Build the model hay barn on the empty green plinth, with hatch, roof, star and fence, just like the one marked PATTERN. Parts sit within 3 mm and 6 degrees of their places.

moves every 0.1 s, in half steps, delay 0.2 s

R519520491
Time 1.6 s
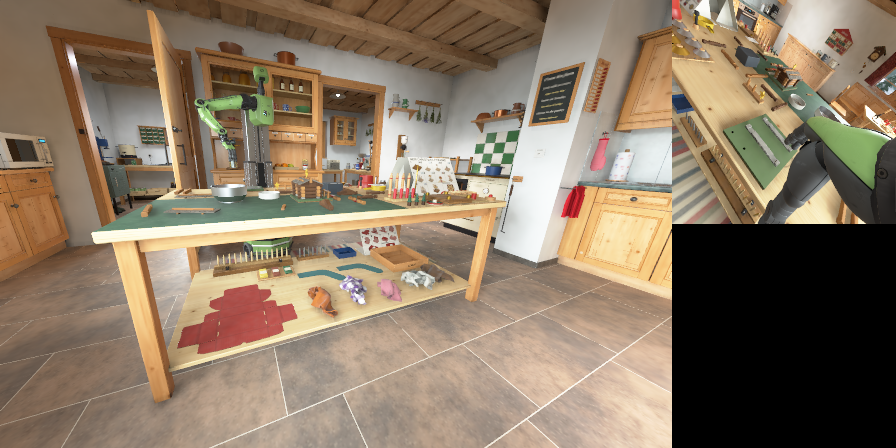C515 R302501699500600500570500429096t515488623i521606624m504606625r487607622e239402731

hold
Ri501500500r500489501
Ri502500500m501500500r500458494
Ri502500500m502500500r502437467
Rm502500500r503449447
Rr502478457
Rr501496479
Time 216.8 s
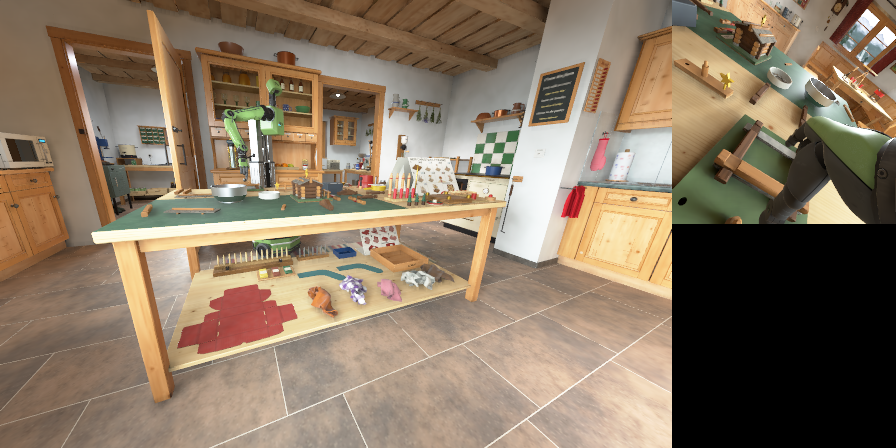C515 R336531674497600502535503406069t515490624i517605624m506543580r490541566e298422718

hold
hold
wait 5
R529518484498500499500t500506502i500498501
R542516484496500498500t500515501i500489501
R563512482493498497500t500516499i500488501
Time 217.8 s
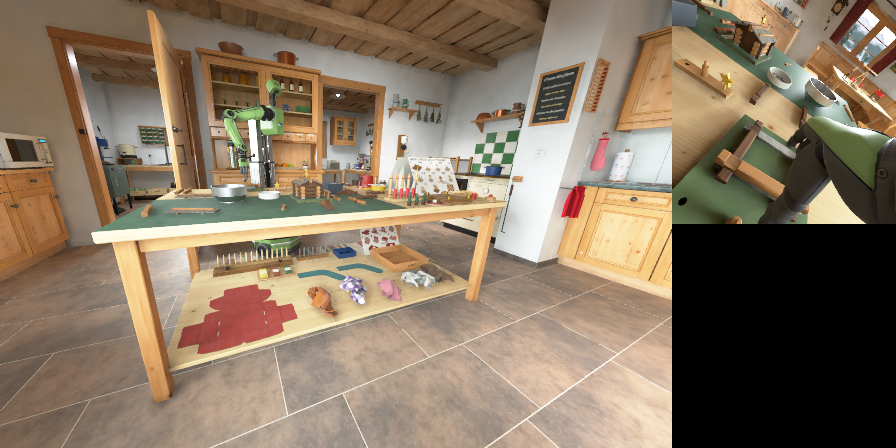C515 R337531674498600501535502406069t515489623i515603625m506543575r490541566e298423719

R583504480489498495500t500511496i500488496
R602494478487498494500t500508492i500490489
R615484477485500493500t501511484i501488482
R619476479487500494500t501511486i501490486
R617468483487500494500t501511491i501490493
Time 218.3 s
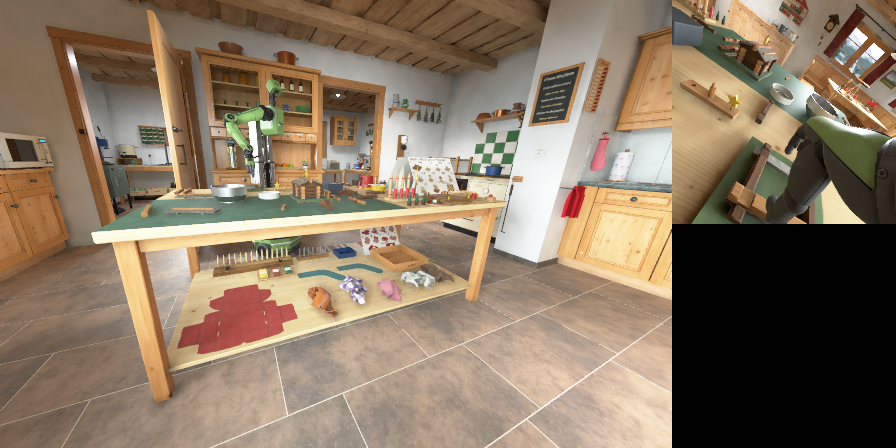C515 R354527672503600491536491407037t516511616i516581615m506543575r490541566e299431722

R610462484489498495500t499500499i499501500m500500499
R604458488491498496500t500505499i500496499m500500498r500500499
R592460491493500497500i500496500m500501500r500500501
R578464493495500498500
R557472490496500498500t500500499i500499500m500500501r500500501
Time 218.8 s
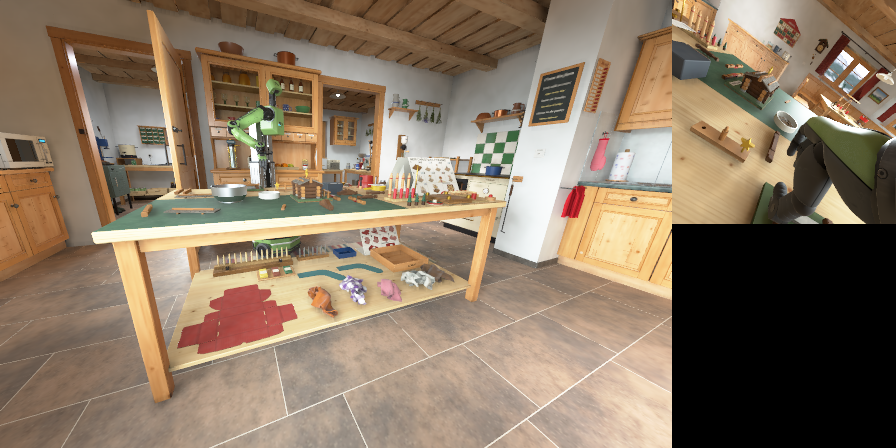C515 R375518673507598482537480409024t516520607i516574608m506543574r490541565e303441724

R538480489498500499500t500502499i500497498m500500499r500500499
R523488488t501500500i500500499m500499500r500500499
R514494489500500500500t500501500i500498500
R510496487i500501501m500500501
hold
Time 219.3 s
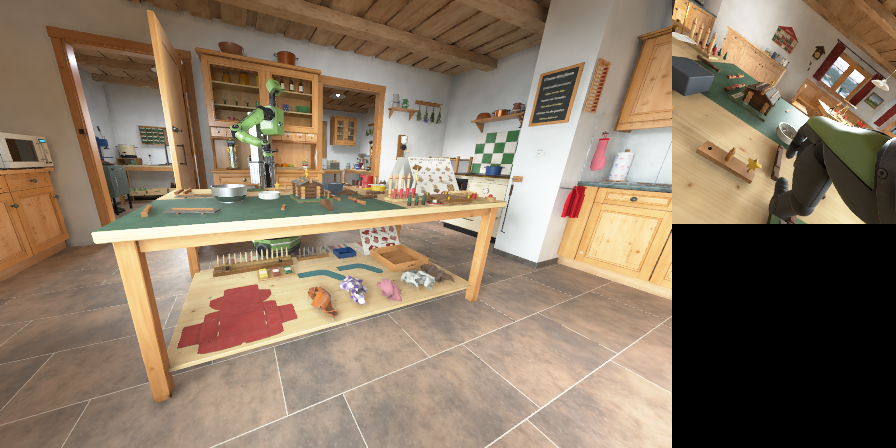C515 R384514674509597479536477410019t517523606i517570607m506543574r490541566e307447726

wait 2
R510498487
R512496483500500500500
R513494482
R513494482
R512496483500500500500
hold
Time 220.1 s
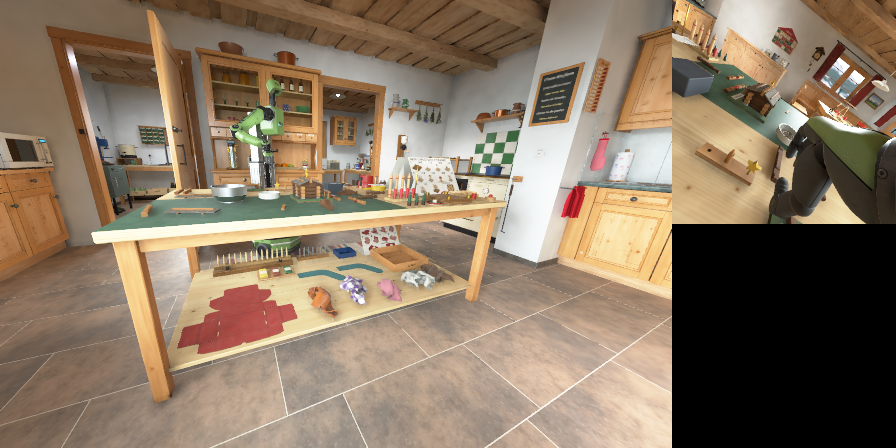C515 R384513673509597478536476410019t516523606i517570608m506543575r490541566e308447725

hold
B500500500
B506500497
B520500491
B536499479
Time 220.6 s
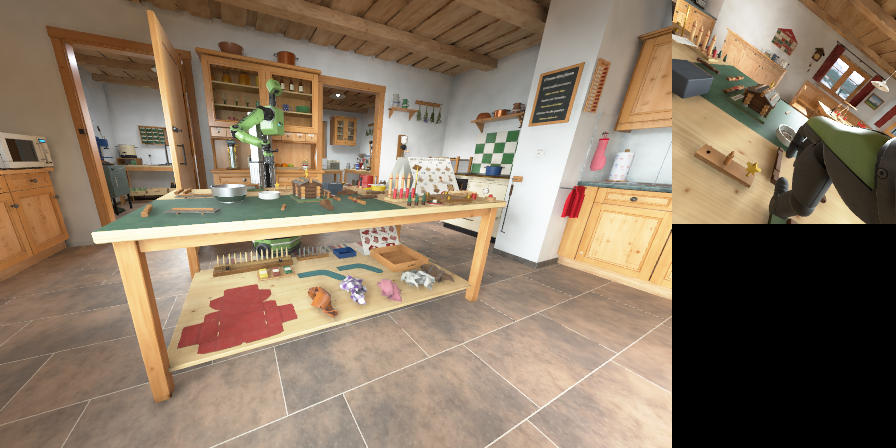C515 R385513673510597478537476410019t516523606i517570608m506543575r490541566e308447725

R517502486 B545498467
B543498467
B532498473
B516498482
R501494492 B507498500
